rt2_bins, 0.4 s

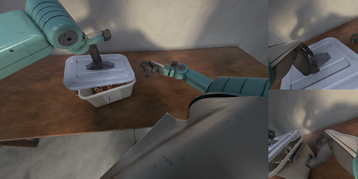R 457 -343 115, 35 91 -22, 93 -36 0, 32, tips 16 14 109, 15 79 109, 6 44 74. L 518 -149 230, -6 -18 -98, -95 31 0, 11, tips 16 -29 107, 17 -64 109, 6 -45 63. Base. Head -40 54. Camera 172 -47 490, 44 -38 -81, -65 -76 0

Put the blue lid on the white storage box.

0 128 128 128 128 128 128 169 128 128 128 128 128 128 128 128 128 128 127 116 119 134 132 255 128 128 128 128 128 128 128 128 128 128 128 128 128 128
